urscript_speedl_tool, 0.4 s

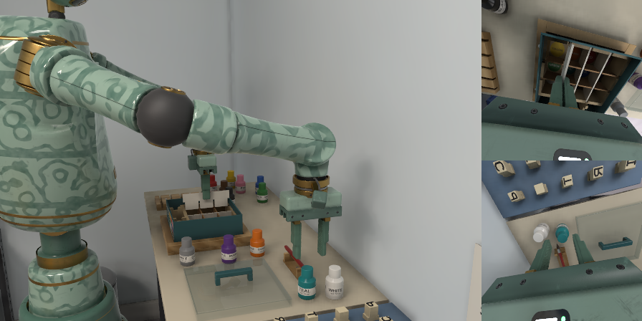R 129 392 837, -1 100 -1, -97 -1 -25, 42. L -105 400 1225, 0 100 0, 25 0 -97, 2. Base. Camera 1299, 0 24 97, 100 2 0

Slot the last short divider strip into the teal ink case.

speedl(in_tool([0.000, 0.000, 0.000, 0.00, 0.00, 0.00]), a=5) # right
rq_move(158) # right
speedl(in_tool([0.000, -0.001, 0.023, 0.01, 0.00, 0.00]), a=5) # left
rq_move(255) # left
set_base([0.000, 0.000, 0.000])
